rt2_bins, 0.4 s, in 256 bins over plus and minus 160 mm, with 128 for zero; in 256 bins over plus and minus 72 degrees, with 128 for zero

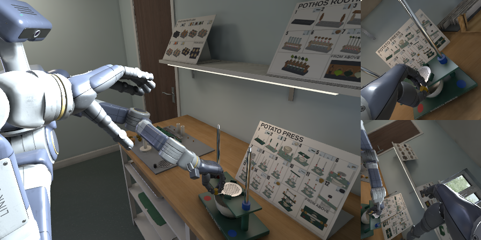R 321 -360 539, 67 23 -71, 36 73 58, 96, tips 15 -12 123, 21 106 124, 4 106 125, -13 107 122, -28 104 102. L 579 -148 139, 17 1 -99, -98 -5 -17, 7, tips 15 -35 123, 24 -57 125, 6 -57 125, -10 -43 56, -22 -42 51. Base. Camera 300 -756 675, 24 90 -37, 96 -28 -6

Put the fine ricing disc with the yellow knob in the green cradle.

0 128 128 128 128 128 128 0 128 128 128 128 128 128 128 128 128 128 128 128 128 128 128 128 128 124 128 128 128 255 128 128 128 128 128 128 128 128 128 128 128 128 128 128 128 128 128 128
